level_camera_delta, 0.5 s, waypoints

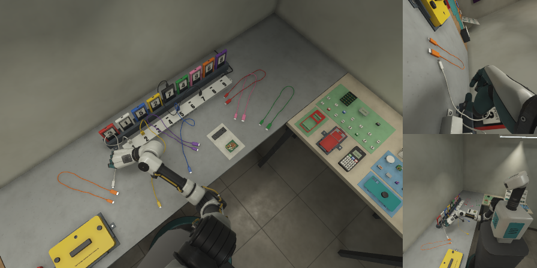R -368 1062 303, -52 79 33, -80 -33 -49, 7, tips 17 30 106, 18 61 107, 7 43 74, -10 40 65, -21 39 59. Base. Camera 1143, 1 93 38, 100 -1 0

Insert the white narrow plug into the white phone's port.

R471515468443527462499t500501501i500502501m499500500r500500501l500500500 B500500500
